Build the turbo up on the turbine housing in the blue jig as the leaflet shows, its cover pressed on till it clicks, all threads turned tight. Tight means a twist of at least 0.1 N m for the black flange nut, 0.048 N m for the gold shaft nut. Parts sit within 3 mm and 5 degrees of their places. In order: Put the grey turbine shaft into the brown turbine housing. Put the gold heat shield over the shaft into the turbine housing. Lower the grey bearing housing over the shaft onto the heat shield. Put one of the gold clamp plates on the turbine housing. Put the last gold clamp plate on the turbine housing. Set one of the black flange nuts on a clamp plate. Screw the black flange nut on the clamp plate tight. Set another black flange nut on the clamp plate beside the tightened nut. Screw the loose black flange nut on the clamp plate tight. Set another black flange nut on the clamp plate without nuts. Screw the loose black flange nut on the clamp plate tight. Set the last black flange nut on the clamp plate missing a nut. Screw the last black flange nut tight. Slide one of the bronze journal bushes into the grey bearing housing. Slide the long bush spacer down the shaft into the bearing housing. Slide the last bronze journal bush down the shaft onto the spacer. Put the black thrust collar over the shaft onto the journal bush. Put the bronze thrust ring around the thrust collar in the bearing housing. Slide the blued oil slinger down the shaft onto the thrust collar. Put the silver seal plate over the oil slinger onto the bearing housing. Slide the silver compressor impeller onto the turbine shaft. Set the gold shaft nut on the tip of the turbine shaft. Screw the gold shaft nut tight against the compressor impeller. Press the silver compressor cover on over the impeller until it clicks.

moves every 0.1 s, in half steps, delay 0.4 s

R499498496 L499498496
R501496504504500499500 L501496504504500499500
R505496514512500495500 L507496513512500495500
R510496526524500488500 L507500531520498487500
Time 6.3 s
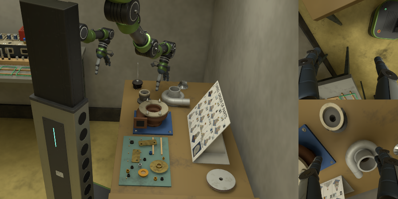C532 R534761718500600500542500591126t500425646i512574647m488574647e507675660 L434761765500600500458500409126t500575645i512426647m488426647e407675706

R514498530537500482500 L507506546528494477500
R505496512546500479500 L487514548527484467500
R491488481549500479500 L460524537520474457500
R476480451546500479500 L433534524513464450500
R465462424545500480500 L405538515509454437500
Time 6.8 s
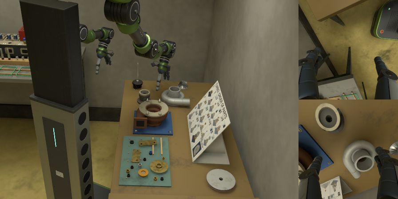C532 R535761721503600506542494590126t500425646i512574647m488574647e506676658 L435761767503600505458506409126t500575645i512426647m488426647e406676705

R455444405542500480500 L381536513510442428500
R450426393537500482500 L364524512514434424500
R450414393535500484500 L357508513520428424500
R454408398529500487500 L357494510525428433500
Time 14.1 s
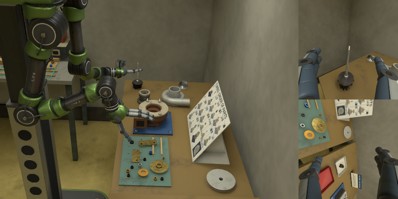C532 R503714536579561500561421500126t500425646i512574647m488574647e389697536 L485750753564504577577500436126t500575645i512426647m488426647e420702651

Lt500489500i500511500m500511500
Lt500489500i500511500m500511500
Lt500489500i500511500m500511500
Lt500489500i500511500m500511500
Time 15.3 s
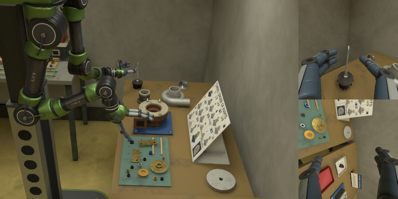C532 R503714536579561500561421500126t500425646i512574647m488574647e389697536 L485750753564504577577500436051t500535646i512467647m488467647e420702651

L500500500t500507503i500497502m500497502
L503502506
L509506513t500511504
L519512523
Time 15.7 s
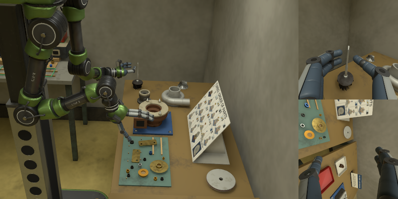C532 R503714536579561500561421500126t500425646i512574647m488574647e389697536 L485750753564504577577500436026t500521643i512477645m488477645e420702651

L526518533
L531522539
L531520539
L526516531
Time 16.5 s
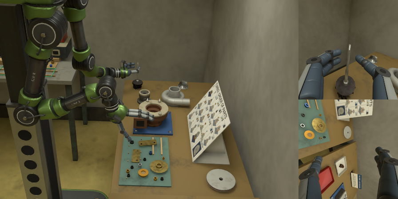C532 R503714536579561500561421500126t500425646i512574647m488574647e389697536 L492755761564503577577500436034t500526646i512475647m488475647e423700662

hold
Lt500495500i500505500m500505500
L499498499501502499500
Lt500495500i500505500m500505500
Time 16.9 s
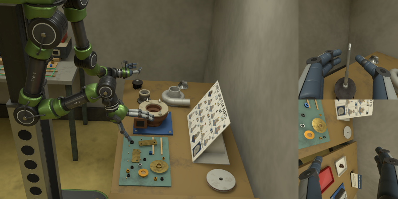C532 R503714536579561500561421500126t500425646i512574647m488574647e389697536 L494756763564503577577500436034t500526646i512475647m488475647e425699667

Lt500495500i500505500m500505500
L499498499500500500500t500495500i500505500m500505500
Lt500495500i500505500m500505500
Lt500495500i500505500m500505500
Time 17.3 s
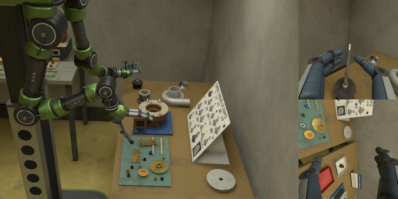C532 R503714536579561500561421500126t500425646i512574647m488574647e389697536 L494756763564503576576500436027t500522646i512479647m488479647e425699668

Lt500495500i500505500m500505500
Lt500495500i500505500m500505500
Lt500495500i500506500m500506500
Lt500495500i500506500m500506500
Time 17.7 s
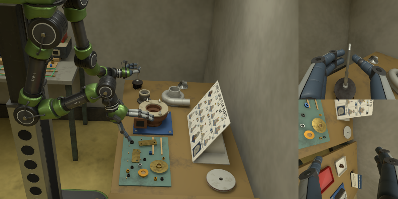C532 R503714536579561500561421500126t500425646i512574647m488574647e389697536 L494756763565503576576500435016t500517646i512484647m488484647e425699668

Lt500499500i500506500m500506500
Lt500497499i500502499m500502499
Lt500494497i500503498m500503498
hold
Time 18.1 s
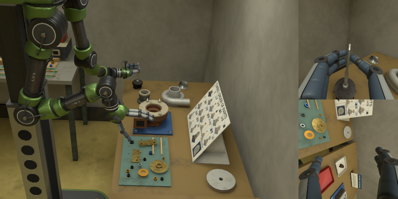C532 R503714536579561500561421500126t500425646i512574647m488574647e389697536 L494756763565503576576500435005t500512646i512490647m488490647e425699668

Lt500493497i500504498m500504498
Lt500494498i500505498
Lt500496499i500504499m500504499
Lt500499500i500501500m500501500
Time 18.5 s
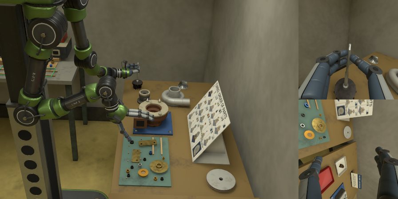C532 R503714536579561500561421500126t500425646i512574647m488574647e389697536 L493756763565503576576500435003t500511646i512491647m488491647e425699668

Lt500501500i500499500m500499500
Lt500502500i500498500m500497500
Lt500503500i500496500m500496500
Lt500504500i500495500m500495500
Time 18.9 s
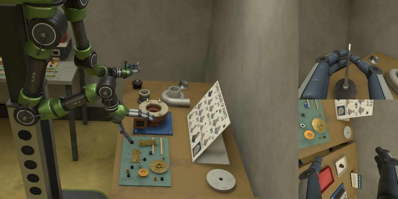C532 R503714536579561500561421500126t500425646i512574647m488574647e389697536 L494756763565503576576500435003t500511646i512491647m488491647e425699668

Lt500512499i500488500m500488500
Lt500519499i500481500m500481500
Lt500517500i500482500m500482500
Lt500511500
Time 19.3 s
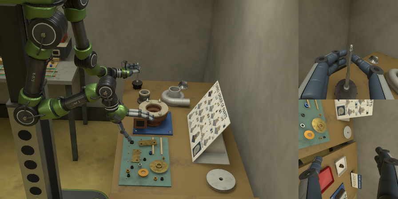C532 R503714536579561500561421500126t500425646i512574647m488574647e389697536 L494756763565503576576500435009t500514646i512488647m488488647e425699668

hold
hold
hold
hold
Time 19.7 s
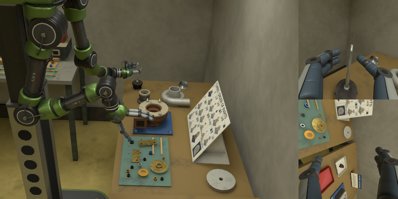C532 R503714536579561500561421500126t500425646i512574647m488574647e389697536 L494756763565503576576500435044t500532646i512470647m488470647e425699668

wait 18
L497498497t500495500i500506500m500506500
L497498494
L496498490t500495500i500506500
L496498487t500499499i500502499m500502499
L496498487t500495499i500504499m500504499
L496498490t500497500i500502500m500502500
L497498494500498500500t500497500i500503500m500502500
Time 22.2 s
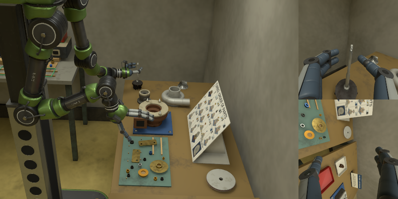C532 R503714536579561500561421500126t500425646i512574647m488574647e389697536 L493756763565503576576500435044t500531646i512470647m488470647e425699668

Lt500497499i500504499m500503499
Lt500500501i500499500m500500501
Lt500501500m500499500
hold
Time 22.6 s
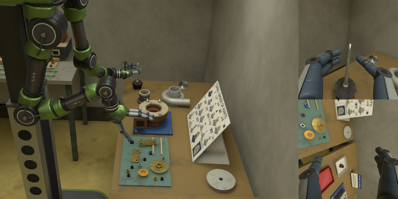C532 R503714536579561500561421500126t500425646i512574647m488574647e389697536 L493756761565503576576500435036t500527645i512474646m488474646e424700665

Lt500496500i500504500m500504500
Lm500505500
Li500505500
Lt500495500i500505500m500505500
Lt500495500i500505500m500505500
Lt500495500i500505500m500505500
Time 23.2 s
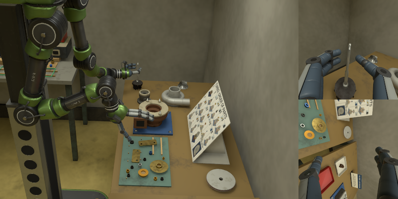C532 R503714536579561500561421500126t500425646i512574647m488574647e389697536 L493756761564503577577500436034t500526645i512475647m488475646e424700665

Lt500495500i500505500m500505500
Lt500495500i500505500m500505500
Lt500495500i500505500m500505500
Lt500495500i500505500m500505500
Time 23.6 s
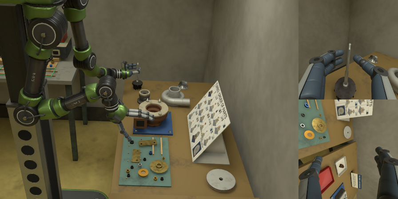C532 R503714536579561500561421500126t500425646i512574647m488574647e389697536 L493756761564503577577500436022t500520645i512481647m488481647e424700665

Lt500495500i500505500m500505500
Lt500495500i500505500m500505500
Lt500501500i500505500m500505500
Lt500498499i500502499m500502499
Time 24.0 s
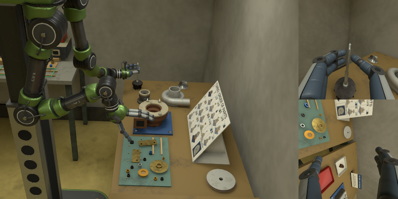C532 R503714536579561500561421500126t500425646i512574647m488574647e389697536 L493756761564503577577500436010t500514645i512487647m488487647e424700665

Lt500495497i500503498m500503498
Lt500493497m500502498
Li500503499m500503499
hold
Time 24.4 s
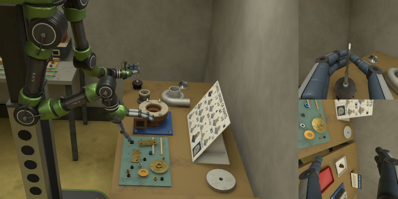C532 R503714536579561500561421500126t500425646i512574647m488574647e389697536 L493756761564503577577500436004t500511646i512491647m488491647e424700665

Lt500495499
hold
hold
hold
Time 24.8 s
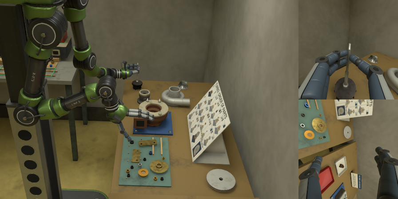C532 R503714536579561500561421500126t500425646i512574647m488574647e389697536 L493756761564503577577500436003t500511645i512491647m488491646e424700665

hold
hold
hold
Li500505498
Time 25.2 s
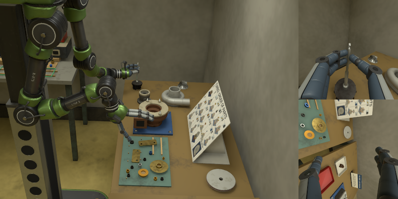C532 R503714536579561500561421500126t500425646i512574647m488574647e389697536 L493756761564503577577500436003t500510646i512490647m488491647e424700665

hold
hold
Lt500492496i500508496m500507497
Lt500486494i500512495m500511496
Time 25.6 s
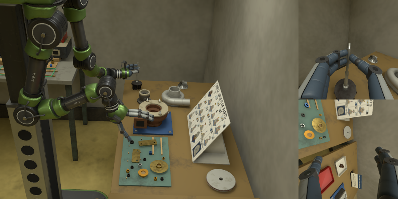C532 R503714536579561500561421500126t500425646i512574647m488574647e389697536 L493755761564503577577500436003t500510646i512490647m488491647e424700665

L500496500t500484492i500513494m500513494
L499490499i500513494
L500476497500502500500
L502458490500504500500t500490495i500508496
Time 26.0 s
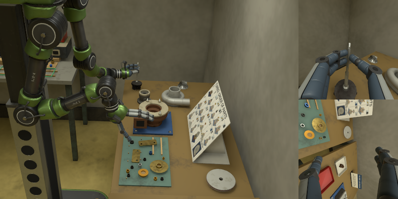C532 R503714536579561500561421500126t500425646i512574647m488574647e389697536 L493755761564503577577500436003t500510646i512491647m488491647e424700665

L507440472500512500500t500493496i500506497m500507497
L512430448500520500500t500492496i500507497
L517424421500530500500
L523422402501538499500
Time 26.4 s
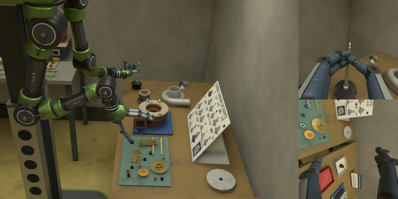C532 R503714536579561500561421500126t500425646i512574647m488574647e389697536 L493754760564503577577500436000t500503642i512496644m488496644e424700663

L527422391501542499500t500493497i500506497
L528422389501544499500t500492496i500507497
L525434406500538500500
L515460443
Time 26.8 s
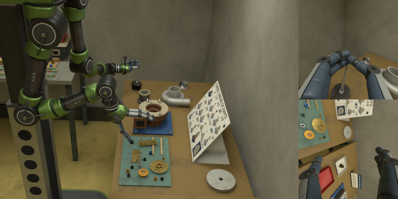C532 R503714536579561500561421500126t500425646i512574647m488574647e389697536 L495744753571504570570500429000t500502642i512496644m488496644e421701653

L505484476500512497500
hold
Lt500495498i500505498m500505498
L499498501500500500500t500501501i500500501m500500501
